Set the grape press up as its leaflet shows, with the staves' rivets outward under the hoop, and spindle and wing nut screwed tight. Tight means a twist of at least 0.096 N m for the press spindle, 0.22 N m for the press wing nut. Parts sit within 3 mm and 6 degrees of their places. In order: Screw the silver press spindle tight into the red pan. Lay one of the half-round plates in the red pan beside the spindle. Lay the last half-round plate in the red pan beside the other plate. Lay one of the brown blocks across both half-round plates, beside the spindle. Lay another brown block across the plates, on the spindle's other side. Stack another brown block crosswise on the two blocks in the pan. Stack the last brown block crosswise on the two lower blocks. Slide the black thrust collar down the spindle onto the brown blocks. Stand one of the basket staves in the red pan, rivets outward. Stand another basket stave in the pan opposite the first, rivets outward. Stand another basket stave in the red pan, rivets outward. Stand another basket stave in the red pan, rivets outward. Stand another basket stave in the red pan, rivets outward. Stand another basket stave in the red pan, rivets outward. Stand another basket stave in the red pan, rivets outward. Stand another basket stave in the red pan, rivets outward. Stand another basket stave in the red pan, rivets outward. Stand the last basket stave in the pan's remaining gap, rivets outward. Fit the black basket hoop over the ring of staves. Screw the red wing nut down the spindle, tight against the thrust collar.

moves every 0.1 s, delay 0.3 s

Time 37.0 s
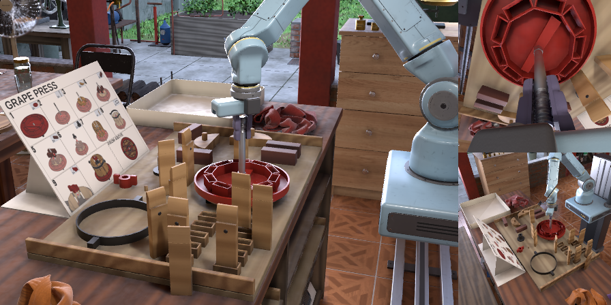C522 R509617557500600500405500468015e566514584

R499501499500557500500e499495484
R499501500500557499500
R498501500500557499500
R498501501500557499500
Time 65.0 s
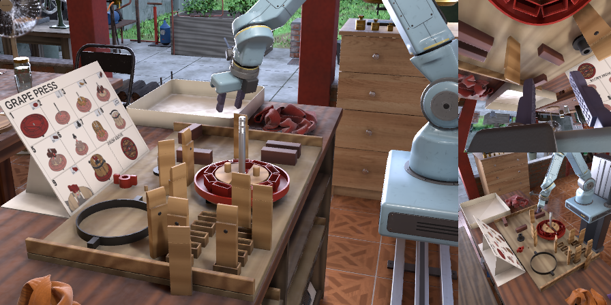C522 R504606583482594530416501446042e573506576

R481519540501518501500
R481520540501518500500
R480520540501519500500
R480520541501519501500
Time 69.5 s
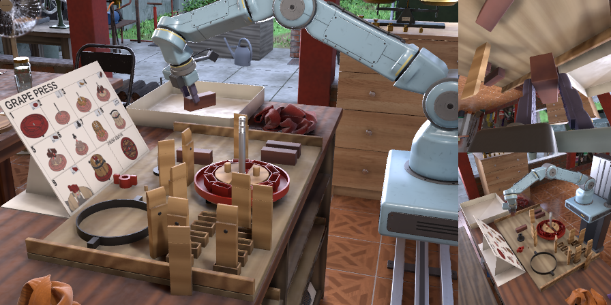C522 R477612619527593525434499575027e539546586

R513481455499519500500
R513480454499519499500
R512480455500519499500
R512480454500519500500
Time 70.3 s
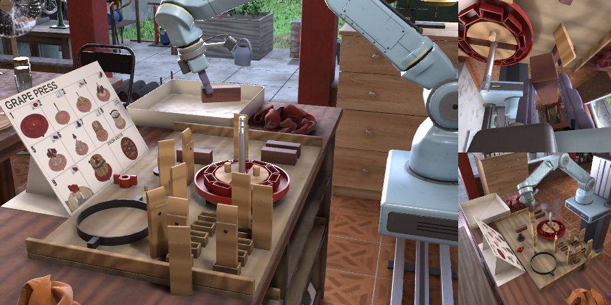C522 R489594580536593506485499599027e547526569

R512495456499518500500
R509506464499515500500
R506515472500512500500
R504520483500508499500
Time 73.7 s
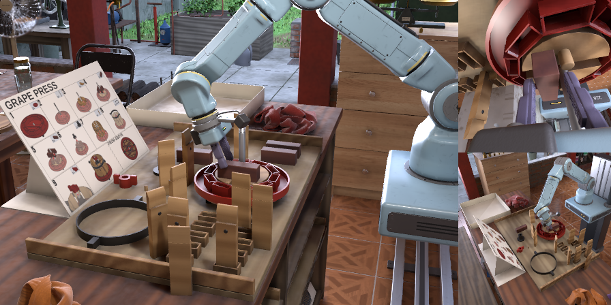C522 R497630549535593488531500595035e541531559

R500469500
R501459500
R503453504500500501500
R507454509501500503500
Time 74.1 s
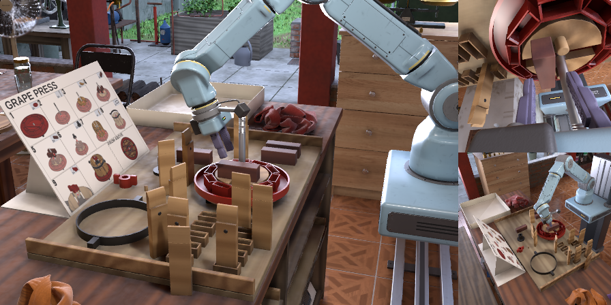C522 R497623549535593489531500595042e544528559

R515464518502500507500
R522478526504499510500
R526493534505500513500
R528506536505500514500
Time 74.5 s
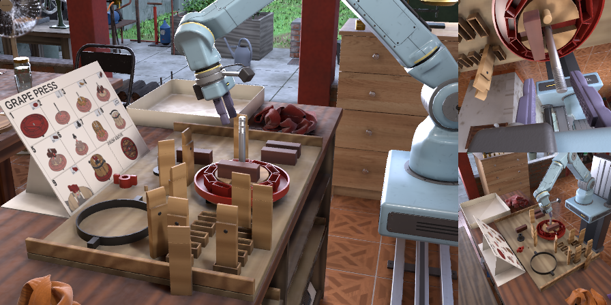C522 R499603552531594489531500595042e553518559

R529515537505500514500
R529520536504500514500
R528524535504500514500
R527526534505500514500
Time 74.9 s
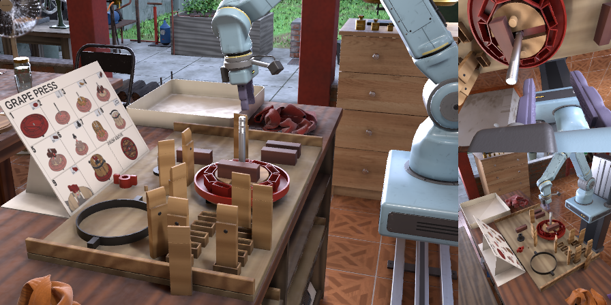C522 R511602567512599496530500595042e570506562

R526526534505500513500
R526526534505500513500
R525525533505500513500
R526526533505500514500
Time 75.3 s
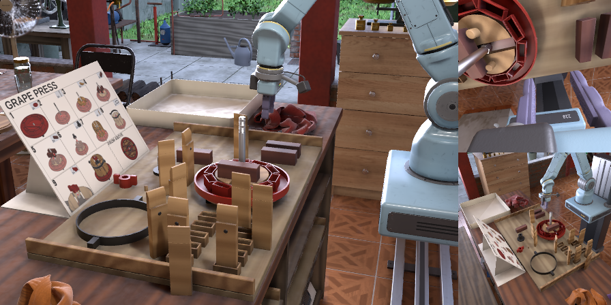C522 R524613582491600503530500595042e579501566

R527527534504500514500
R526527534504500513500
R524526532504500512500
R523525528504500511500
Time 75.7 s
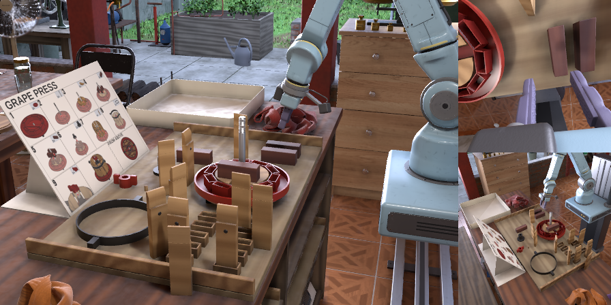C522 R535625597471595509530500595042e582502577

R517523520503500509500
R509519511502500505500
R503510504501501502500
R501503502
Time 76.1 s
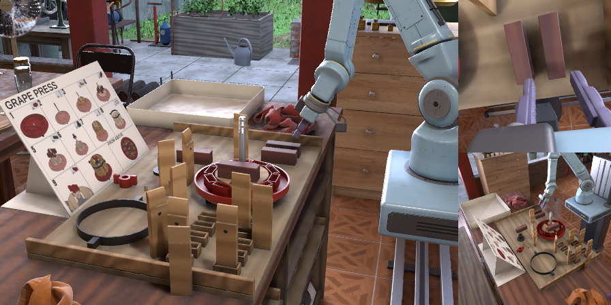C522 R546636610456588514530500595042e584510598

hold
hold
R493506502
R488511504
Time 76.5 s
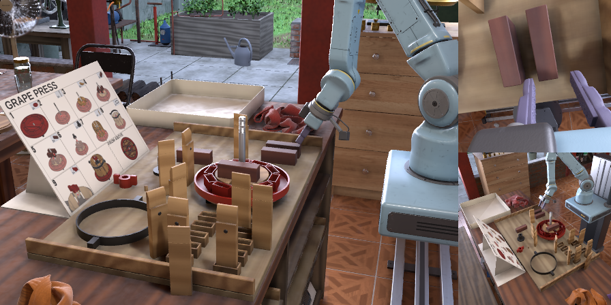C522 R547640612453587516531500595042e583515605

R489514504
R495512502
R499507502
R500502503
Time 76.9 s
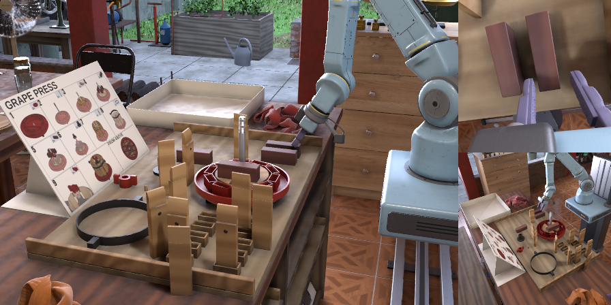C522 R544643613453587515531500595042e580518607

hold
hold
R501500500500500500460
R501500500500500500460
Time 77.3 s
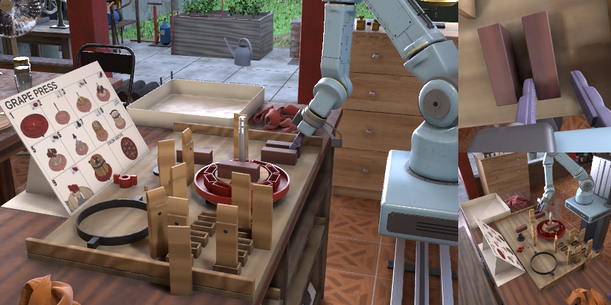C522 R543646614453587516531500595042e578521609

R500500500500500500460
hold
hold
hold
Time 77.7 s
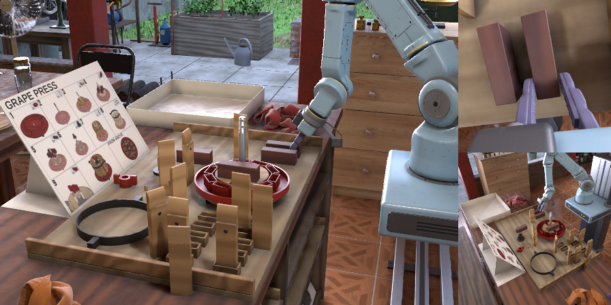C522 R543646614453587516531500595028e578521609

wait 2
R499490498
R498479496
R494471487
R488468477
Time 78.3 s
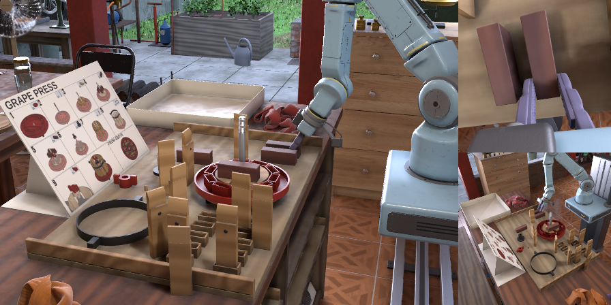C522 R543646614453587516531500595027e578521609

R483473468
R481480462
R478488458
R478493457
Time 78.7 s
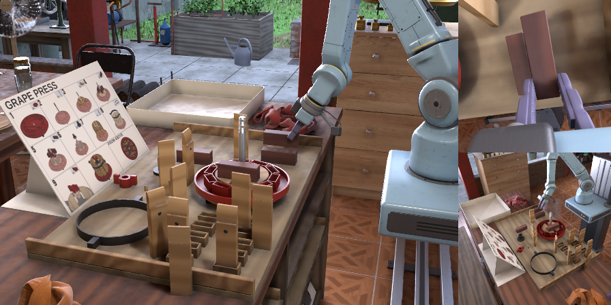C522 R540634608453587516531500595027e582511598

R478496457
R478497457
R477497456500499500500
R478497457
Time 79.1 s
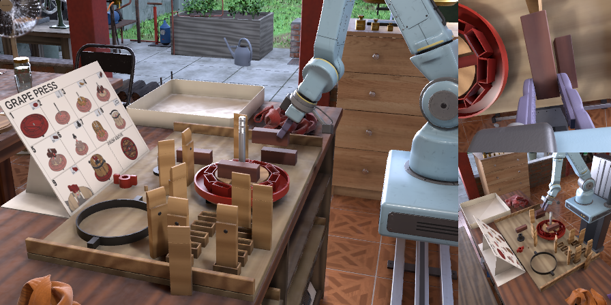C522 R531628590453587515531500595027e577505580

R479499458
R481502462
R486506473
R492509483
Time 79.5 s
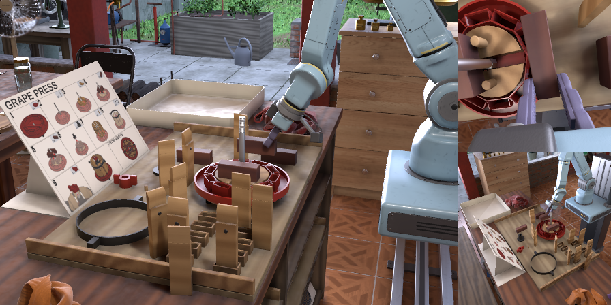C522 R523627573453587515530500595027e571505563

R496506494
R499502499500500501500
hold
hold
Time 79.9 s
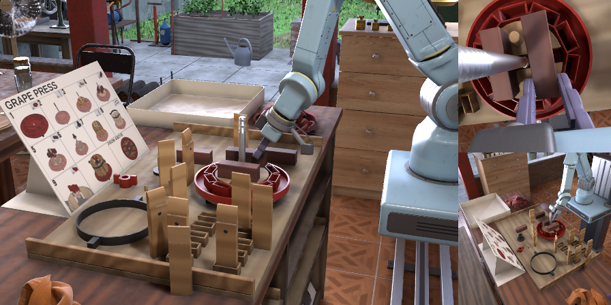C522 R515629558453587515530500595027e565508552

R500502499
R501505499
R501506500
R500504500
